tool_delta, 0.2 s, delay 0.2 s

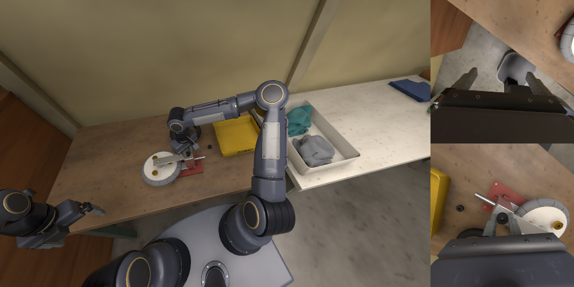R -132 582 370, 0 100 0, -66 0 -75, 24. L -418 516 57, 0 100 0, 73 0 68, 110. Base. Camera 1508, 0 80 59, 100 0 0

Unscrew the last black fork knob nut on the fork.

R500500500500500506512 L500500500
